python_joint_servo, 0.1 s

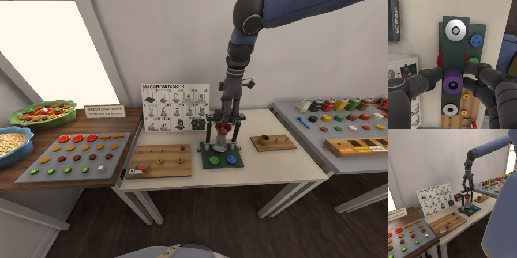R joints 135 27 -118 120 -64 31 -9, 626 -68 243, 1 1 -100, -98 -18 -1, 30, tips 0 -26 176, 15 26 178, -15 26 178. Torso joints 545. Head 8 42. Camera 139 8 587, 74 10 -67, 14 -99 0
arm.servo_j([2.358, 0.464, -2.058, 2.098, -1.120, 0.534, -0.165])
arm.gripper.move(0.030)
arm.move_thumb(0.000, -0.026, 0.176)
arm.move_index(0.015, 0.026, 0.178)
arm.move_middle(-0.015, 0.026, 0.178)
torso.move(0.545)
head.move(0.139, 0.730)

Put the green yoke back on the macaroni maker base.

arm.servo_j([2.351, 0.483, -2.054, 2.116, -1.106, 0.507, -0.157])
arm.gripper.move(0.016)
arm.move_thumb(0.000, -0.008, 0.170)
arm.move_index(0.015, 0.013, 0.174)
arm.move_middle(-0.015, 0.012, 0.173)
